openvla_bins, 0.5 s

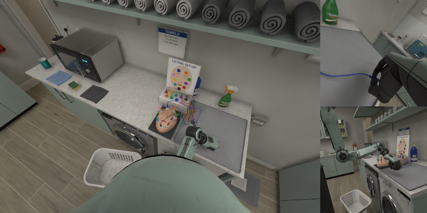R 312 259 880, 5 57 82, 100 2 -7, 0, tips 22 45 128, 25 67 131, 8 54 76, -13 52 67. Base. Camera 912, 0 -61 -80

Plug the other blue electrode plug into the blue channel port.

50 95 152 127 170 183 1 128 128 128 128 128 128 128 128 128 128 128 128 128 128 128
